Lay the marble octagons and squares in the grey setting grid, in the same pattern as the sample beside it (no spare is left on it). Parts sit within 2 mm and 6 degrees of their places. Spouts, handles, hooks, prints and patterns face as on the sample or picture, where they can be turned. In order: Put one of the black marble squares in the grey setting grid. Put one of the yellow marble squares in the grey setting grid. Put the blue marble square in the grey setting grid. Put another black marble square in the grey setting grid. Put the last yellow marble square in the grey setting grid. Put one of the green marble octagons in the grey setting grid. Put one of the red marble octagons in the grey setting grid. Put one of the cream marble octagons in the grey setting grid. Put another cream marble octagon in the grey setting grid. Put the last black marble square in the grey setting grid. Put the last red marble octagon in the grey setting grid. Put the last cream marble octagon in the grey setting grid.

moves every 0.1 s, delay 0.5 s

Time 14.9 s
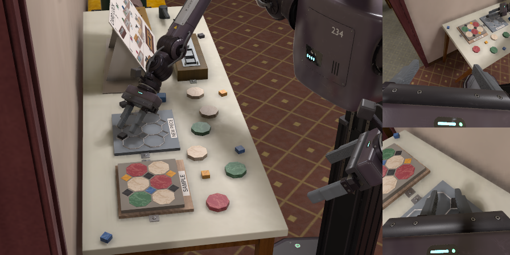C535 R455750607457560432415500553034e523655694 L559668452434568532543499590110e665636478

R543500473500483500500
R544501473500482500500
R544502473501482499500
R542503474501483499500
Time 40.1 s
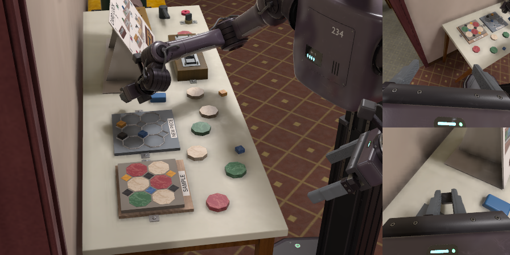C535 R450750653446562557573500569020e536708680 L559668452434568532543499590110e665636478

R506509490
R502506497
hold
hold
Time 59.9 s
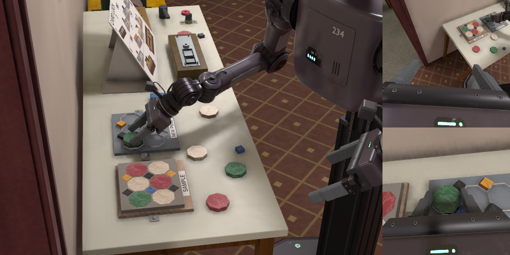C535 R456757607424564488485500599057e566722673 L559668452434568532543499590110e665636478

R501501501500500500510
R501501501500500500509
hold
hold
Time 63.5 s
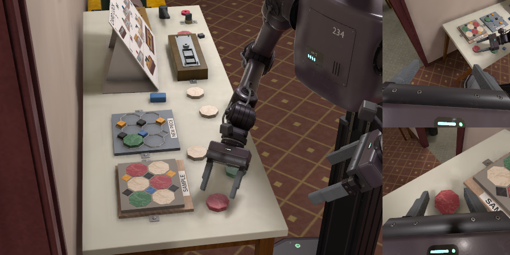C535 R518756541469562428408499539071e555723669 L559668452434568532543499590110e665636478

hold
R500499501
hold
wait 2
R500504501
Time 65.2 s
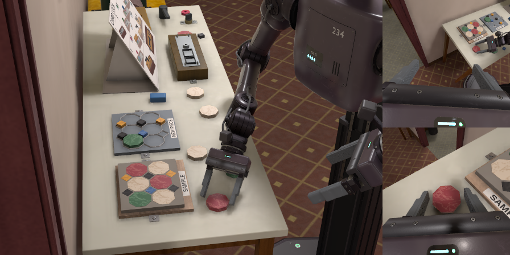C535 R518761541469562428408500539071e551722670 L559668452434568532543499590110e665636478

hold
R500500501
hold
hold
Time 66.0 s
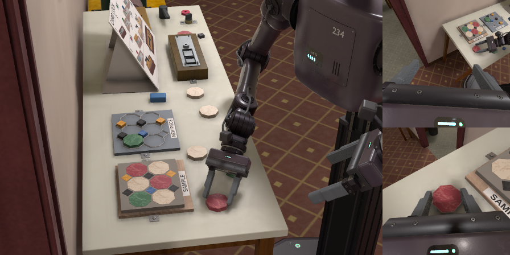C535 R518761541469561427408500539057e551722670 L559668452434568532543499590110e665636478

R499483503
R492474513500502500500
R484472525500505500500
R476481536500509500500e499483524
R471491542500513500500e503480527
R470495544500515500500e504478527
R469495545500515500500e504477526
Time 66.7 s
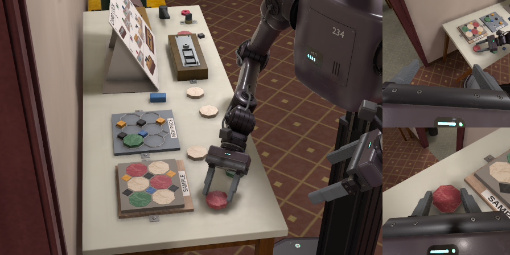C535 R517756542469561427408500539057e550720672 L559668452434568532543499590110e665636478

R469496546500515501500
R469497546500516501500
R468497546500516500500e505479518
R469497545500516500500
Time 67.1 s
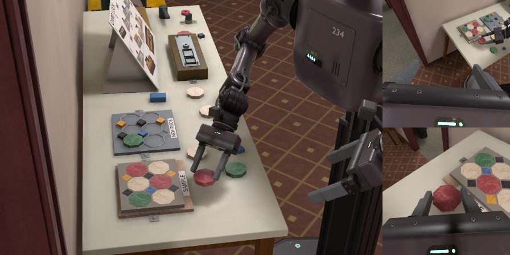C535 R506749558458562433415500553057e550711684 L559668452434568532543499590110e665636478

R469499546500516500500
R469500546500516500500
R469502546500516500500e511492506
R469503546500516501500e513497504
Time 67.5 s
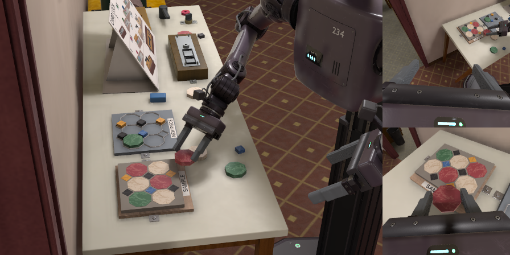C535 R492747578444562445430500571057e552699695 L559668452434568532543499590110e665636478

R470503546500516501500e511500502
R470503546500516500500e508502500
R470503546500515500500e506503499
R470503545500514500500e504504498
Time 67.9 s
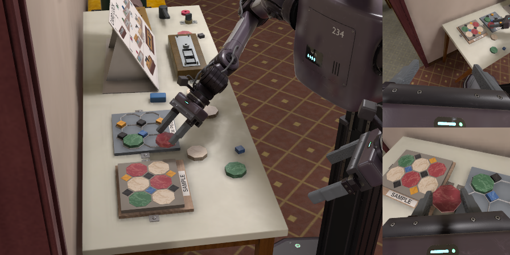C535 R478747598433562459449501586057e556693700 L559668452434568532543499590110e665636478

R472504543501511500500e502503498
R475506539501507500500
R483509527500503500500
R491510515
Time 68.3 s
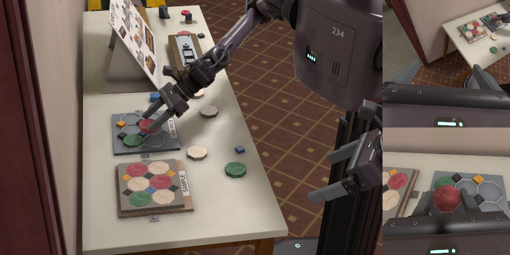C535 R465749618424561477471501596057e560693700 L559668452434568532543499590110e665636478

R497506506
hold
hold
hold
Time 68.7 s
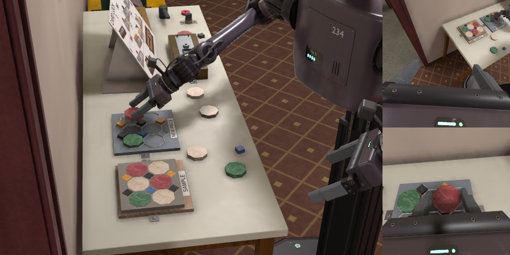C535 R453751636422562488485500599057e561693700 L559668452434568532543499590110e665636478

hold
hold
R501500500
hold
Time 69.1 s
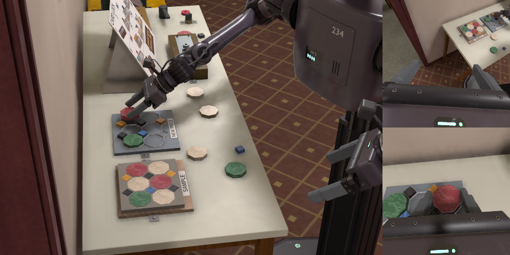C535 R451754638422562488485500599057e561693700 L559668452434568532543499590110e665636478

hold
R501499501
hold
R501502501
R501505501
R501507501
R501507500
R501506500
R501504501
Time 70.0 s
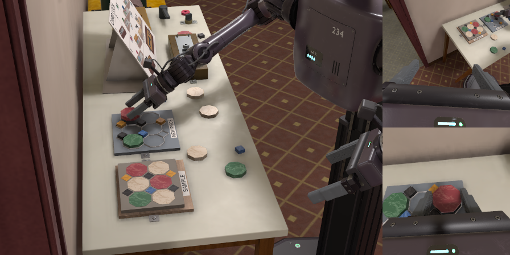C535 R451754638422562488485500599057e561693700 L559668452434568532543499590110e665636478

R501502501
hold
hold
hold
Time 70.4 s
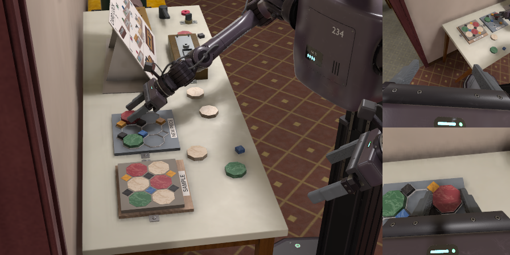C535 R451758638422562488485500599057e560694699 L559668452434568532543499590110e665636478

R501500501500500500510
R501500501500500500509
hold
hold
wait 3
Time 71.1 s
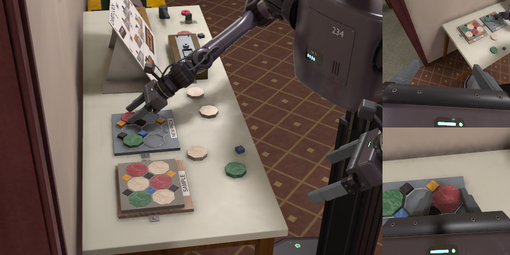C535 R451758638422562488485500599057e560694699 L559668452434568532543499590110e665636478

hold
R501491500
R501482497500500500505
R504474487
R509469475500501499500
R519471467
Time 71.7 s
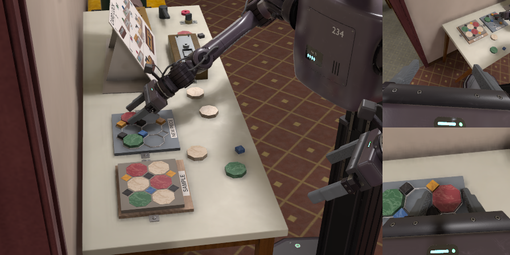C535 R451758638422562488485500599066e560694699 L559668452434568532543499590110e665636478

R528477465500501498500
R535482466
R539484467500500498500
R542487469500500498500
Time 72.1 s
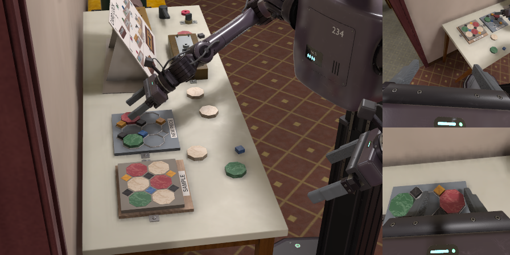C535 R453748632423562489486500599071e559694699 L559668452434568532543499590110e665636478

R540489471500500498500
R532495479
R523499486500500499500
R518501489500500499500
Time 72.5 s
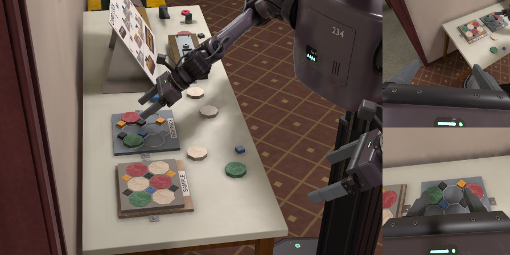C535 R468739616424564490487500599071e556693699 L559668452434568532543499590110e665636478

R518501491500501499500
R520501492
R520505492500500499500
R519510492
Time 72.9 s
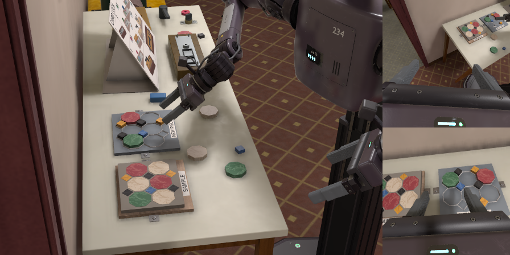C535 R482736606426566490487500599071e533677698 L559668452434568532543499590110e665636478

R518512493500500499500e493523486
R517511494
R518513494500500498500
R520523493
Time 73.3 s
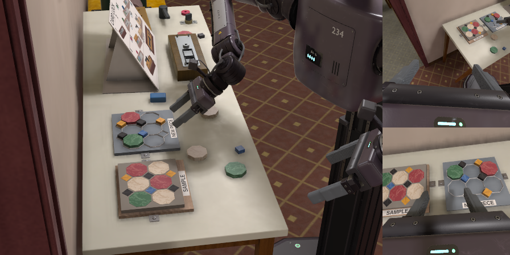C535 R490737602426567491488500599071e524673693 L559668452434568532543499590110e665636478

R523534494
R514530495
R506523499
R502513502
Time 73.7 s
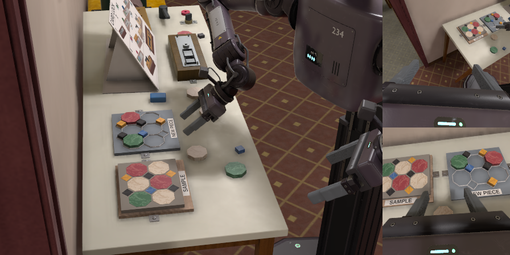C535 R497742598427568491488500599071e520682687 L559668452434568532543499590110e665636478

hold
hold
hold
hold
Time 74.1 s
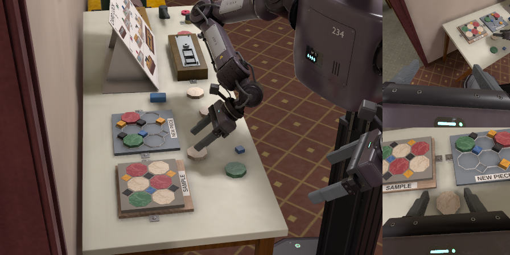C535 R504754596427568491487500599071e514691675 L559668452434568532543499590110e665636478

hold
hold
R500501502
hold
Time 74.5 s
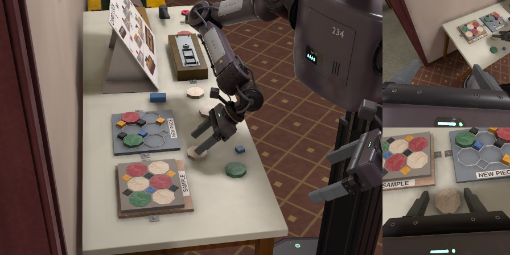C535 R504755596427568491488500599071e513691674 L559668452434568532543499590110e665636478

hold
hold
R501505501
R501510501
R500510500
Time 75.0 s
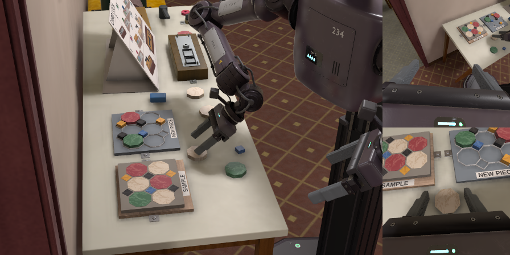C535 R504756596428568491488500599071e513691674 L559668452434568532543499590110e665636478

R500509501
R501507502
R500505502
hold
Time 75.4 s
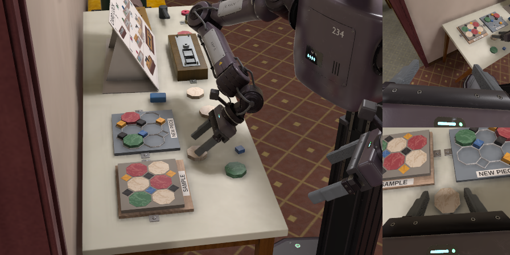C535 R504758596428568491488500599071e512691672 L559668452434568532543499590110e665636478

hold
R501500501500501500478
hold
hold
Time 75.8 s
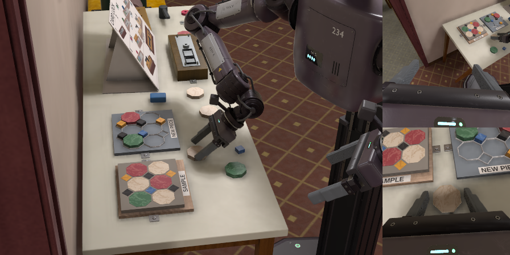C535 R504761596427568491488500599071e510692668 L559668452434568532543499590110e665636478

hold
hold
hold
hold
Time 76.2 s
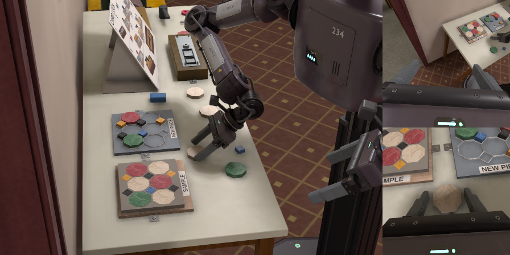C535 R504761596428568492489500599071e511692669 L559668452434568532543499590110e665636478

hold
R500491501
R499482502
R495471504500499500500
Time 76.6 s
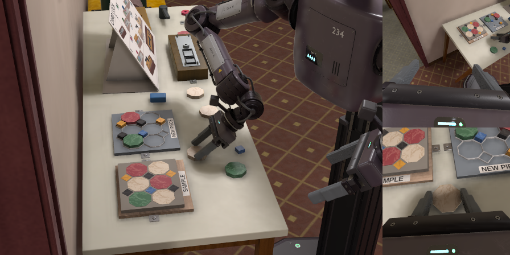C535 R504761596427568492489500599057e511692669 L559668452434568532543499590110e665636478

R489464506
R483473509
R478486510499499501500
R474492509499498501500
R476495508e488475497
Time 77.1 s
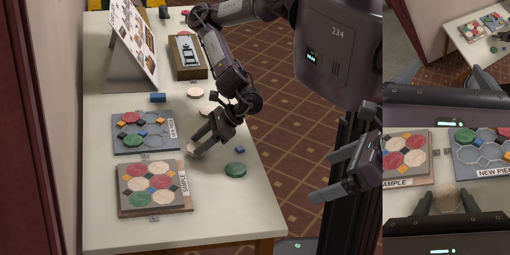C535 R503754597428568492488500599057e514690676 L559668452434568533543499590110e665636478

R485498506e488476496
R491500506e489477494
R492500507e490476495
R492500506e493478497
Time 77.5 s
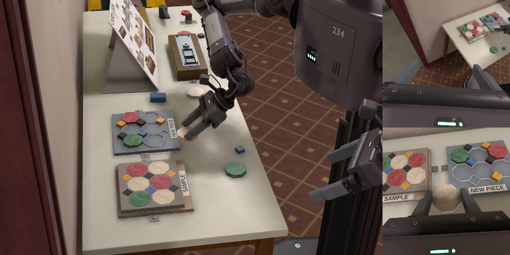C535 R493746600427568490486500599057e515680683 L559668452434568532543499590110e665636478

R492499506e497479499
R491500506e500480502
R491500505e503485504
R492500505e503489506
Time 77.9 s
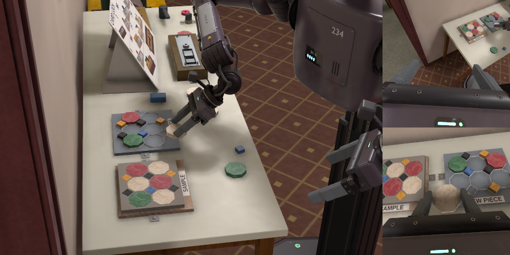C535 R488745602427568490486500599057e510669681 L559668452434568532543499590110e665636478

R493499505
R493499505
R492501505
R483507508500499500500
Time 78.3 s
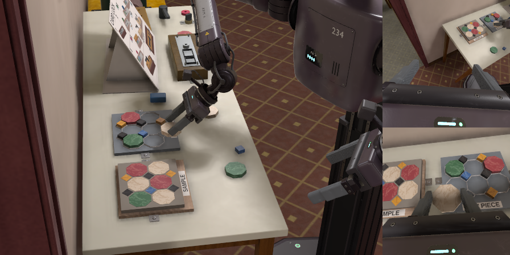C535 R484745604427568490486500599057e510661682 L559668452434568532543499590110e665636478

R473516512e510503511
R477519511e504506504
R489518506e496505496
R498512502
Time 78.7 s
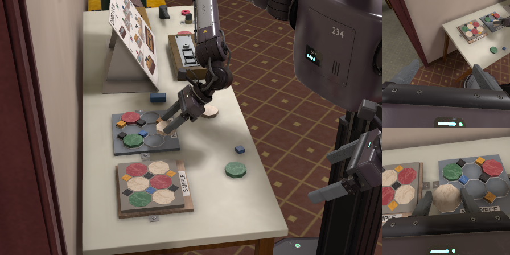C535 R480745606427568490486500599057e512658685 L559668452434568532543499590110e665636478

hold
hold
hold
hold
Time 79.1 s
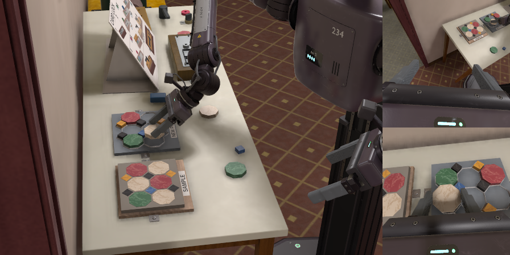C535 R471753610428568490486500599057e514660687 L559668452434568532543499590110e665636478

hold
R500504501
R500508501
R501509501e496504495
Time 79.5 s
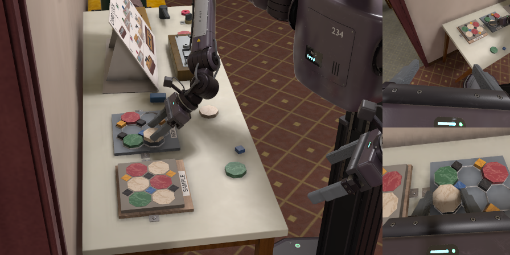C535 R471754609428568489485500599057e513660686 L559668452434568532543499590110e665636478

R502508501e498506497
R501505502e499505498
R500503501
hold
hold
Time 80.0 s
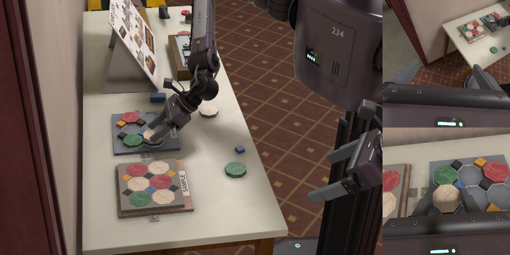C535 R471757609428568489486500599057e512661685 L559668452434568532543499590110e665636478

hold
hold
R500500501
hold
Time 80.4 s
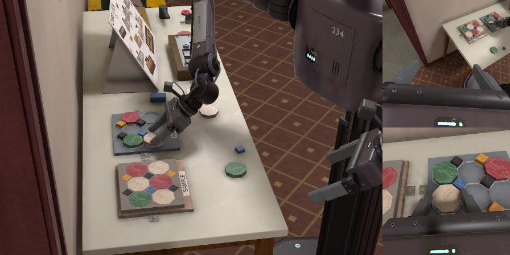C535 R471759610428568490486500599057e512662684 L559668452434568532543499590110e665636478

hold
hold
R501500501
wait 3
R501500501500500500510
R500500501500500500509
hold
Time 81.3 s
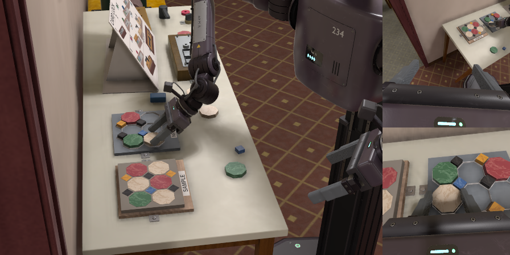C535 R471759610428568490486500599057e512662684 L559668452434568532543499590110e665636478

hold
hold
hold
hold
hold
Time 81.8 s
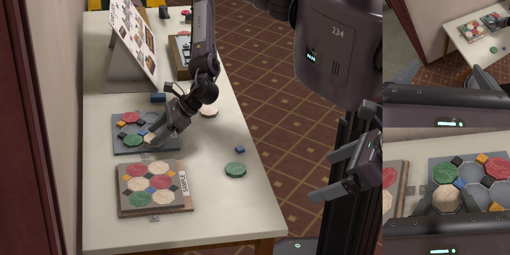C535 R471759610428568490486500599057e512662684 L559668452434568532543499590110e665636478

hold
hold
R502499502
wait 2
R501498501
R501492501
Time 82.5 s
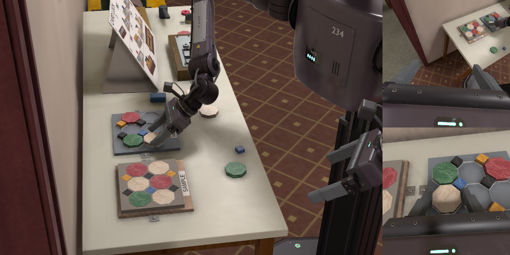C535 R471759610428568490486500599066e512662684 L559668452434568532543499590110e665636478

R501487502e511501511
R501490502e510503510
Re506504506
hold
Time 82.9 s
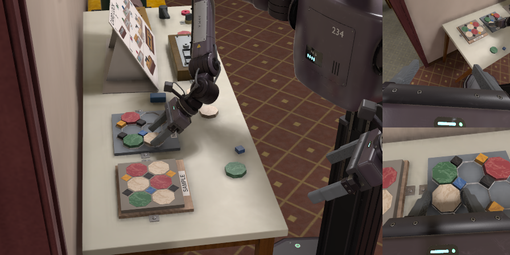C535 R471758610428568490486500599066e512662685 L559668452434568532543499590110e665636478

Re502503502
hold
Re503504502
hold
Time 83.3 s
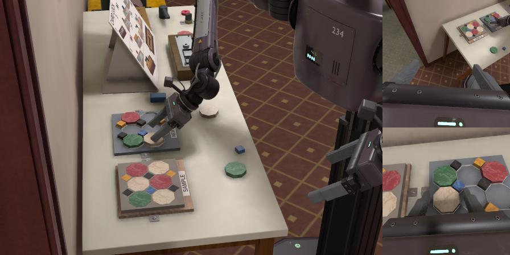C535 R471755610428568490486500599066e516663689 L559668452434568532543499590110e665636478

Re503504502
R500499501
Re503505501
hold
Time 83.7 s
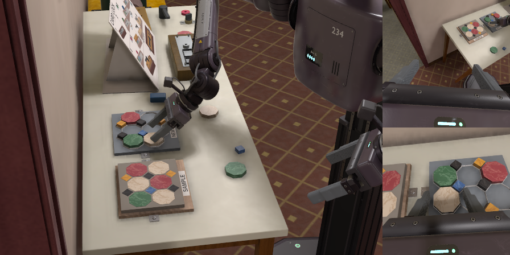C535 R471755610428568489486500599066e517665689 L559668452434568532543499590110e665636478

Re503504502
hold
Re503504502
hold
